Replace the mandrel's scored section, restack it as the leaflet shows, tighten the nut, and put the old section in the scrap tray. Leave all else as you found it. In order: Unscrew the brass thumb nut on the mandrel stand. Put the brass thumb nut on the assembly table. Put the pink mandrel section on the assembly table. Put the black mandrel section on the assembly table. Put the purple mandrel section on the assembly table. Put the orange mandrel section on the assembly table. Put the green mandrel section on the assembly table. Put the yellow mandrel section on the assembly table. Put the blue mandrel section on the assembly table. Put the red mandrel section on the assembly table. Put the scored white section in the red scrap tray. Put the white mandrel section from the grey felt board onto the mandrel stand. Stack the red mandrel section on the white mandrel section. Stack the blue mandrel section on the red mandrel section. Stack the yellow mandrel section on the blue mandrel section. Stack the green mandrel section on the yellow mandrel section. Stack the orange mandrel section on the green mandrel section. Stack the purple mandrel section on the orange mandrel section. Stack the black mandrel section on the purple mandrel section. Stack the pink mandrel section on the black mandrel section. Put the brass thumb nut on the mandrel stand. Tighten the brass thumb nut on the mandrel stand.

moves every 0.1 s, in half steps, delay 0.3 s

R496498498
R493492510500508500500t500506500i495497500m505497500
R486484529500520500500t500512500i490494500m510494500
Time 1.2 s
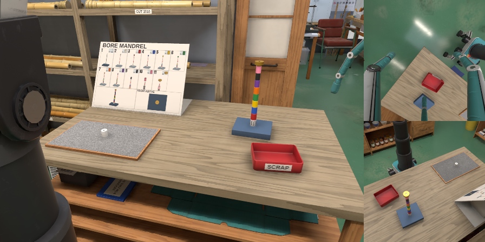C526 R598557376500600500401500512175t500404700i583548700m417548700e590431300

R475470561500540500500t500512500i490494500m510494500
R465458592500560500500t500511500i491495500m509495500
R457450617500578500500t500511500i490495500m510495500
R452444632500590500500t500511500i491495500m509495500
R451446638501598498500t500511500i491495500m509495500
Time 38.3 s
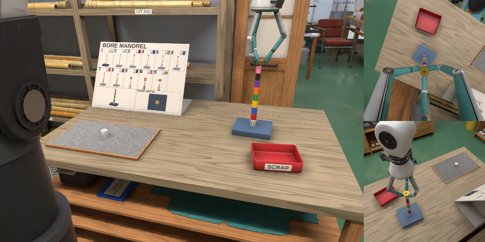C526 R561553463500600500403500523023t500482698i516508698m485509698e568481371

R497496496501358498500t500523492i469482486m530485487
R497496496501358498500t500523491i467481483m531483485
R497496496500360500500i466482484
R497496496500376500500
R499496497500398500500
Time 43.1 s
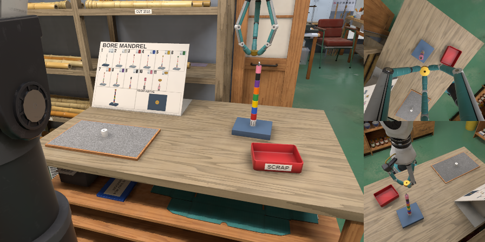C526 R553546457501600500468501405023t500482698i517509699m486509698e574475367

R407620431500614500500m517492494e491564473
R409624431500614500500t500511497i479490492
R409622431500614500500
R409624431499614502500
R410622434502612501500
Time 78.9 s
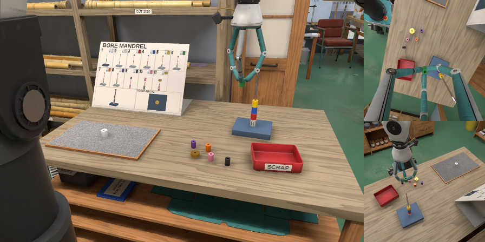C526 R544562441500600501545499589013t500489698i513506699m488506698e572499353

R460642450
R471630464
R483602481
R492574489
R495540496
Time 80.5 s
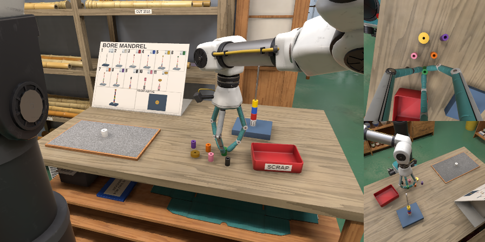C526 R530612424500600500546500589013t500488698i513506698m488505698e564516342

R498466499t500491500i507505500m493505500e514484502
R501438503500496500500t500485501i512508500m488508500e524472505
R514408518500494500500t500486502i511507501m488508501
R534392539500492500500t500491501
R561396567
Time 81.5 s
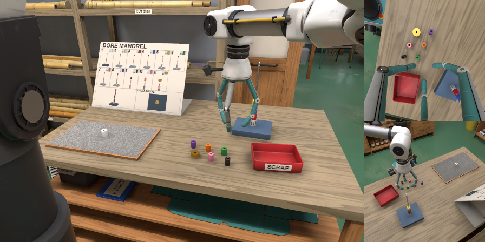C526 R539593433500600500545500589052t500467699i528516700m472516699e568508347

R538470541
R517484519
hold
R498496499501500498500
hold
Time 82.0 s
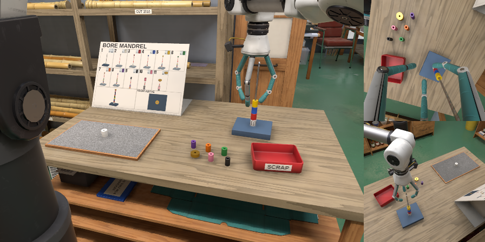C526 R554582451499600500545501589052t500467699i528516700m472516699e565502360

hold
R513504524t500505500i495497500m505498500
R527510551t500511500i490494500m510495500
R534520563t500512500i489494500m510494500
R528526556t500512500i489494500m510494500
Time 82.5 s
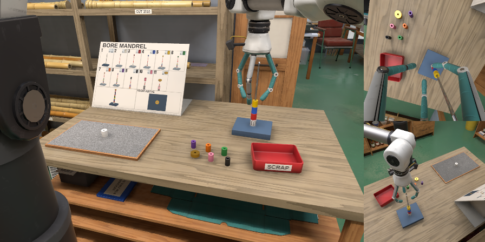C526 R555582452500600500545500589052t500467699i528516700m472516699e565502360

R517526533t500501500i498499499m502499500
R506520514t500505498i492496497m508496497
R501514503t500502500i497499500m502499500
Rt500503501i498499501m503498501
Rt500499500i499500500m501500500
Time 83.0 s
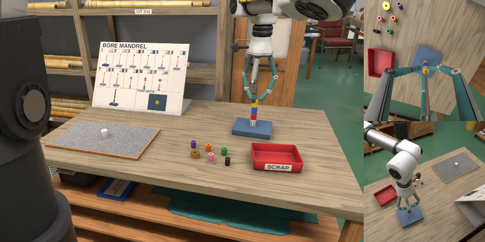C526 R561586463499600500545501589022t500483699i515508700m485509699e557501371

Rt500506497i491494496m509495496
Rt500512495i484490493m516491493
R497496496t500514495i482489492m517490493
hold
hold
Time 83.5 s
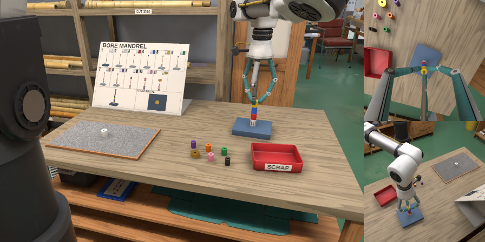C526 R561588463500600500545500589016t500484698i512507699m488507698e556501372

R497492496i484489493
R497482496
R497454496e515480501
R497422496
R497390496
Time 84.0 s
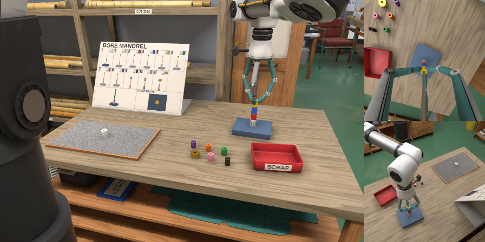C526 R561588463500600500545500589014t500486698i510507698m489507698e556501371

R496372498
R497366496i484488492m515489493
R496364498
R497364496
R493368497
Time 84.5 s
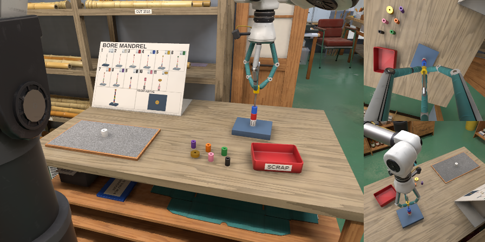C526 R561573463500600501545499589014t500486698i510507698m489507698e561496370

R474392490e511464510
R445420485i485487493m516490493e506478505
R416466477e500502500
R393506473e491524496
R388554470e484544492
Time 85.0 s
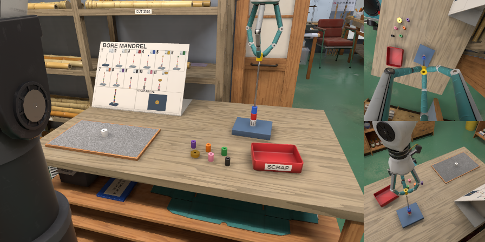C526 R560546463500600501545499589014t500485698i510507698m489506698e565488371

R391588472e478554490
R399614471
R404624474
R404630474
R408632475
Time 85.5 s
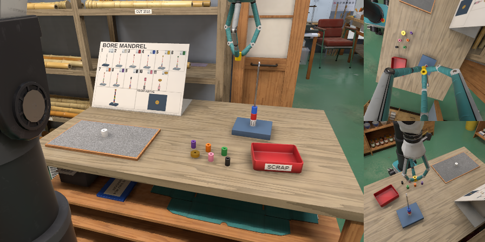C526 R541549458500600500545500589014t500485698i510506698m489506698e564492370

R406632474
R408630473
R415630474
R424628479e450552493
R443624484i486487493e453542495
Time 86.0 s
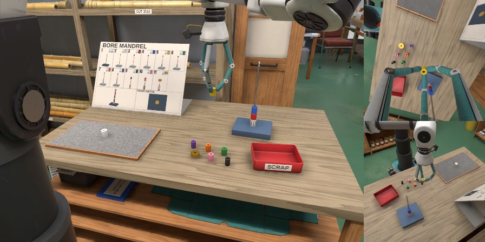C526 R522576453500600500545500589014t500485698i510506698m489506698e556506368

R462612491e459534498
R481588493
R491562496
R496534498
hold
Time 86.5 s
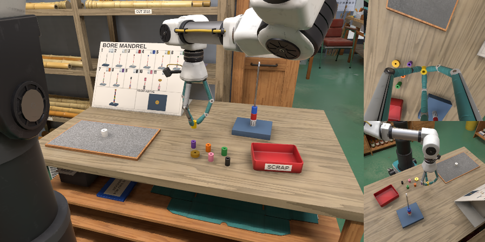C526 R507603449500600499546501589014t500485698i511506698m489506698e545517367

Rm514489494
R499498497
hold
hold
hold
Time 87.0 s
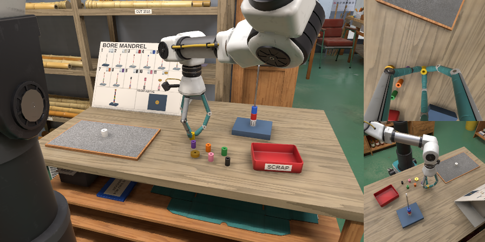C526 R507611449500600500545500589014t500485698i511505698m489506698e542519366

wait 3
R498498499500504500500t500507498i493493497m507495497
R498500499500508500500t500501500i500500501m500500501
R498500499500508500500t500499500i501501500m499500500
Rt500499500i501501500m499501500
Rt500498499i501500499m499501499
R498492499t500498500i502501500m498501500
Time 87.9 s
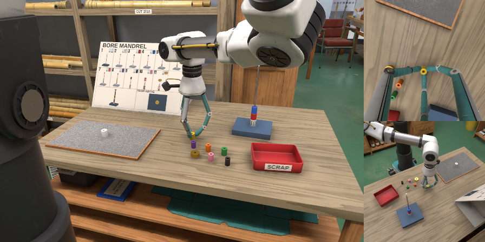C526 R507611449500600500547500588015t500484698i511506698m488506698e542519366

R498468499t500491500i510505500m491505500
R504440497501496498500t500485501i514509501m486508501
R528414489506494496500t500489501i512507501m488507501
R557406479512492493500
R596422467521494488500i503502500
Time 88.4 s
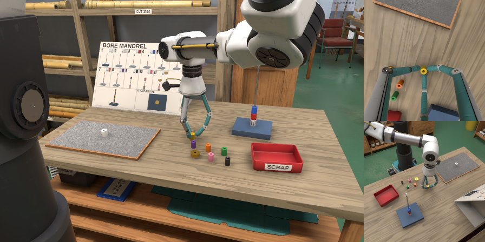C526 R507611449500600500549500587026t500479698i516509698m484509698e542519366

R626446456528498484500i501501500e609464408
R644464454530500484500m499501500
R649472459532500484500
R644472487529500485500
R634472518524500487500
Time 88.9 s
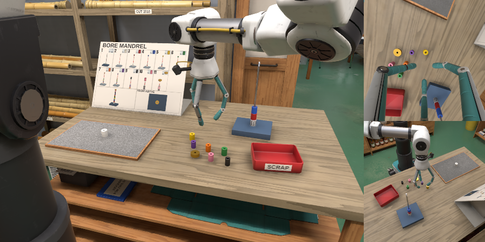C526 R520595446505599511545488588052t500468699i528516699m472516699e557514356

R603474550515500492500
R571480559
R535486546504500497500
hold
R502496505
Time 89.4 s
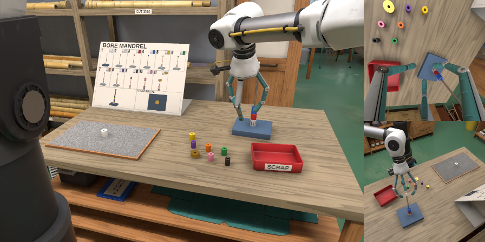C526 R550589446515595529543467584053t500468699i528516699m471516699e572506341

hold
hold
hold
R512504526t500505500i496497500m504497500
R527510551t500510500i491495500m509495500e483500540
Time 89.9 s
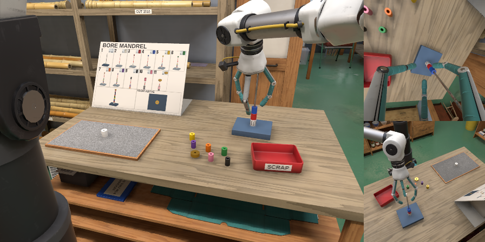C526 R555588452516594531543466584053t500468699i528516699m471516699e571506343

R533520565t500511500i490494500m510494500
R528526556t500511500i490494500m510495500
R517526533t500510500i491495500m510495500
R507522512t500504499i495497498m505497498
Rt500500501i499500500m500499500
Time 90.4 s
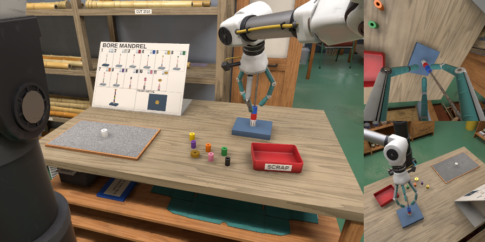C526 R559590458516594530543466584034t500477699i520511699m480512699e569506348

Rt500503499i497498499m503498499
R498504499t500510497i489493497m511494497
R498500499t500515495i481488493m519489493
Rt500516494i479487491m520489492
hold
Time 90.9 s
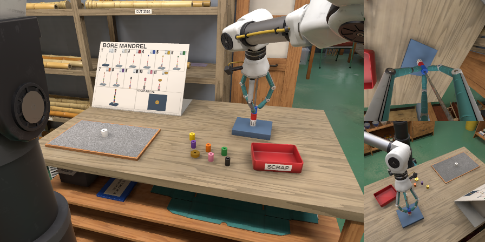C526 R561594463516594530543466584019t500484699i514508699m486508699e566508352

Rt500515495
hold
R498494499
R498484499
R498458499
R497428501499500502500
R499400502491500505500
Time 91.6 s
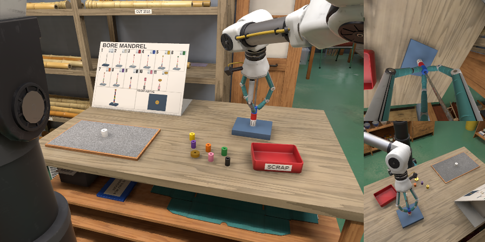C526 R561594463516594530543466584015t500487698i513508699m488506698e566508352

R500384504480500510500
R501374507471500515500
R502372510467500517500i480486491m520491492
R500370509467500517500e488434576
R501370507468498516500e482430578
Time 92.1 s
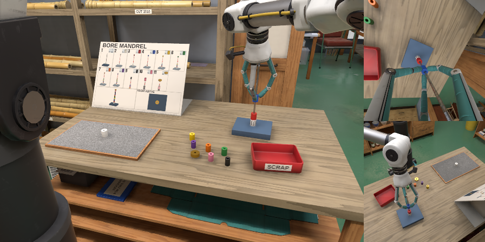C526 R561581463514595527544470585015t500487698i513507699m488506698e569503354

R499370506473498514500i479489491m518491493
R492376503480500510500
R471396499488500506500
R444424495
R412466493
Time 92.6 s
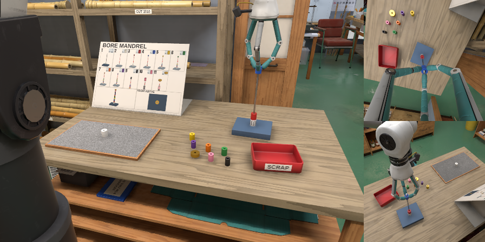C526 R562556463503600505545494589014t500486699i514505699m490506698e567490367

R393504495501500498500
R385552495
R389586495504500497500
R396614494505500498500i478490491m518490492e469558496
R402624495508500497500
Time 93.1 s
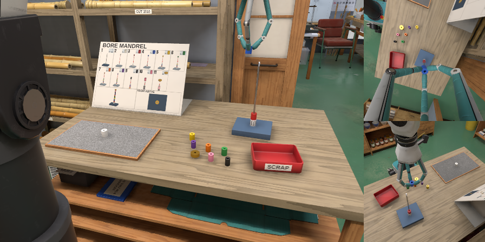C526 R550543463500600500545499589014t500487698i514506699m490507698e564487373

R405630494
R405632494508500497500
R405632494508500497500
R405634494508500497500
R412632493506500496500e440558500
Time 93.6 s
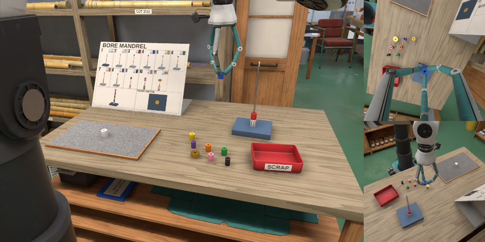C526 R531562463502600503545496589014t500487698i513507699m489506698e557499373

R423630494506500496500e442552501
R444622495
R461610497
R479586497
R490562497
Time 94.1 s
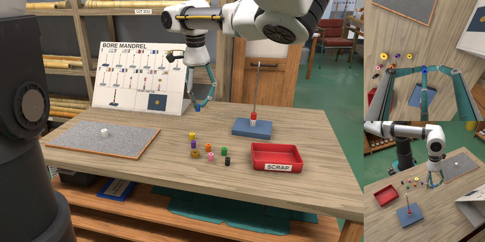C526 R512590462504600507545492589014t500487698i513507699m489506698e544512373

R496534498
hold
hold
hold
hold
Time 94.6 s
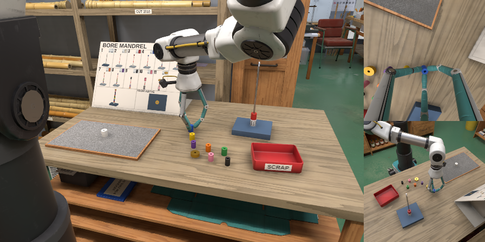C526 R506611462505600509545490589014t500487698i513507699m489506698e536518373

R498502499502504501500t500507498i489494496m509495496
R498502499502508501500t500501500i500500501m500500501
Rt500499500i501500500m499500500
R498502499500506500500t500499500i501501500m499501500
Rt500498499i501501499m499501499
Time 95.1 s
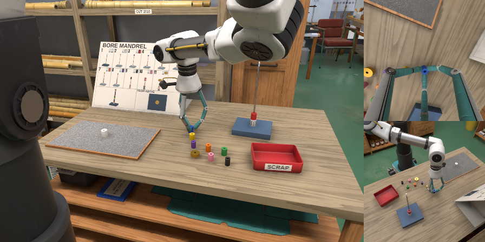C526 R506612462505599509546489588015t500486699i514507699m489507698e536518372

R498492499t500497500i502501500m498501500
R498466499500498500500t500491500i507504500m492505500
R503436495501494498500t500486501i511507500m487508501
R529414481504492497500t500487501i511507500m487507501
R561412461510494494500t500492501e594472452
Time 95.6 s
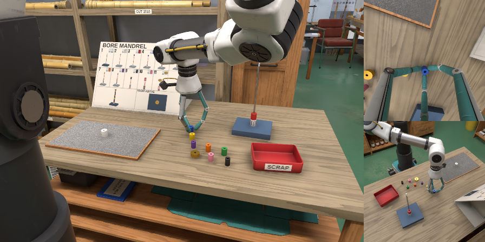C526 R506612462505599509549490587022t500482698i517509699m486508698e536518372

R599434437515496492500m496502500
R624460422518498491500
R639482414519498489500
R644488419520500490500
R644488445519500489500e589456399
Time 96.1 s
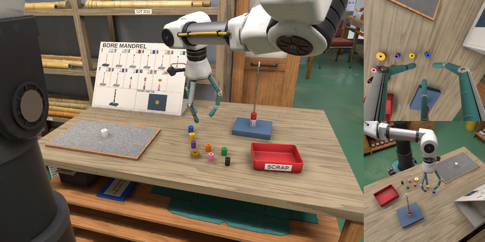C526 R517597456508598516545482587053t500467700i529517699m471516699e549514365

R638488480518500491500e567454430
R611488523
R578492546506500496500
R541492544
hold
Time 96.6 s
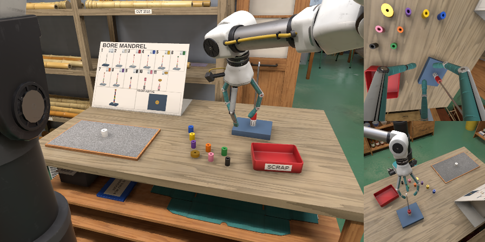C526 R547595445515595529543468584054t500467700i529517699m471517699e571507343

R504496506
hold
hold
hold
R514504527t500506500i496498500m505497500
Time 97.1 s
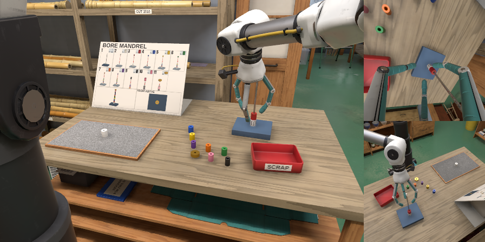C526 R555594452515594530543466584054t500467700i529517699m471517699e571505345

R528510552t500512500i491495500m509495500
R533520565t500513500i490494500m510494500
R528526556t500513500i490494500m510494500
R516526532t500506500i490494500m510495500
R507522512t500505500i496498500m504498500
R501514503t500501500i496498500m503498500
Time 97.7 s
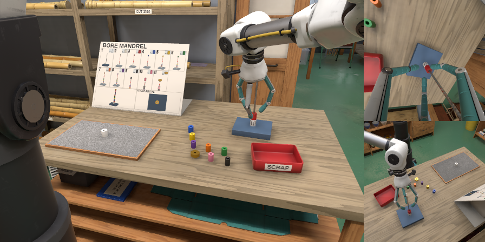C526 R559596458515594530543466584034t500479700i521512699m479512699e568506350

Rt500508498i494496498m506496498
Rt500514495i485491494m514492494
Rt500519493i480488491m520489491
R498500499
Rt500517494i481487491
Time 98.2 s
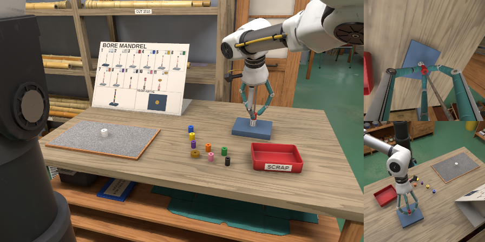C526 R561600463515594530543466584018t500485700i514508700m487507700e565508353

Rt500516494i481486491
hold
R499494502
R497484501
R497454501
R497420501
R499386502495500502500e532452507
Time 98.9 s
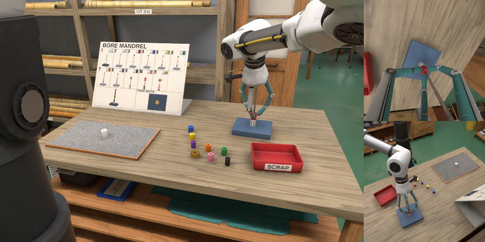C526 R561600462515594530543466584015t500487698i513508699m488507699e565508353

R500368504488500507500t500516495m519491493
R503358508477500511500
R502354510470500516500
R502352510466500519500
R500352509464500518500
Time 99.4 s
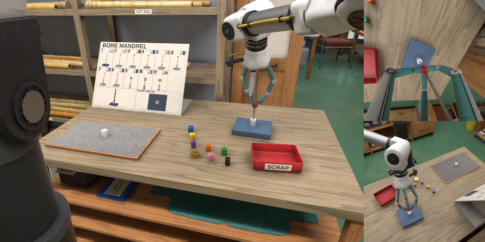C526 R561586463514595528543469585015t500487699i513508699m488507699e569502354

R499354506471500515500m517492493
R493362505477500511500
R469384505e487448545
R439416506
R407468508i479489491m516489493
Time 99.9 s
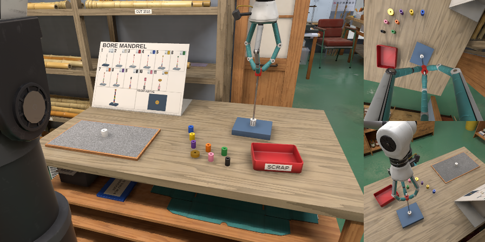C526 R562558463503600506546493589015t500486699i514506699m489506698e568489367

R388516510
R388572510503498499500
R400612509505500498500
R412640507506500496500
R417650506508500497500
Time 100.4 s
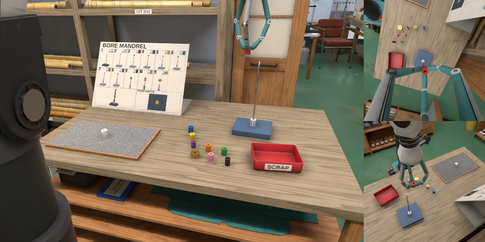C526 R549544465500600501546499589015t500487699i514507699m489507699e564485374

R420654506509500495500e451568501
R421654506509500495500e446564501
R424652505509500495500e441562503
R431648504508500497500e434562504
R445642502i478488491e434556504
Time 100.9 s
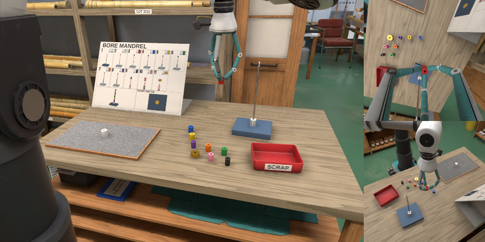C526 R531571467502600504545495589015t500487699i514507699m489507699e554498375

R462626501505500498500e440546504
R479600501
R489570499
R496538498
hold
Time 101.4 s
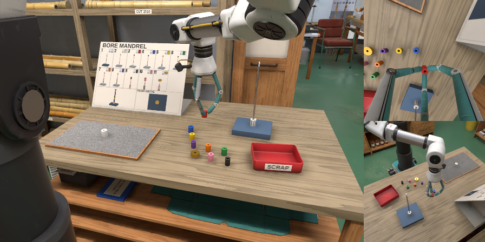C526 R518602469504600508546491589015t500487699i514507699m489507699e541510377

hold
hold
hold
hold
R498502499500504500500t500508498i489494496m508495497
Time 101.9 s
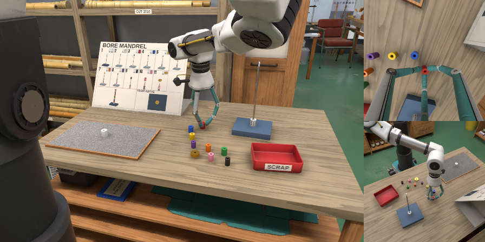C526 R517612469505599509545490588015t500487699i514507699m489507699e537513377

R498502499500508500500t500501500i500500501m500500501
R498502499500508500500t500499500i501500500m499500500
R497502496t500499500i501501500m499501500
Rt500498499i501501499m499501499
R497492496t500497500i502501500m498501500
R498468499500498500500t500491500i507504500m493504500
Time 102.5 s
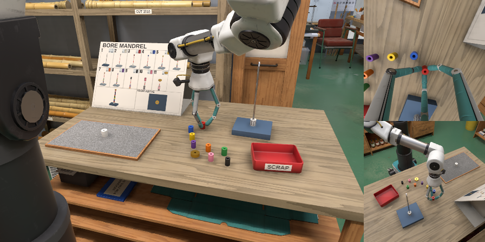C526 R517612469505599509548490587018t500486699i516508700m487508699e536513377

R502444496503496499500t500486500i511507500m488507500
R519422478505494498500t500486500i511507500m487507500
R542416454509494495500i506504500
R571438423512494493500e613484413
R589468403516496490500e618486388
